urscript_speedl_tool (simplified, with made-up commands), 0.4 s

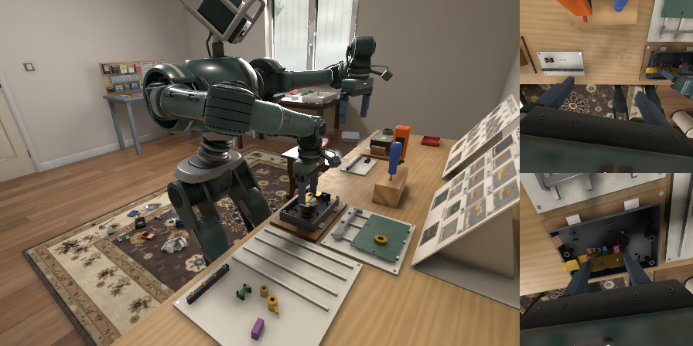R 131 399 700, -1 100 0, -61 -1 -79, 60. L 307 209 883, -1 100 1, -77 0 -64, 110. Base. Camera 454, -1 42 91, 100 3 0

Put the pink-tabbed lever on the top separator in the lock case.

right: speedl(in_tool([-0.008, -0.019, 0.008, 0.01, 0.00, 0.00]), a=5)
right: rq_move(138)
left: speedl(in_tool([0.000, 0.000, 0.000, 0.00, 0.00, 0.00]), a=5)
left: rq_move(0)
set_base([0.000, 0.000, 0.000])
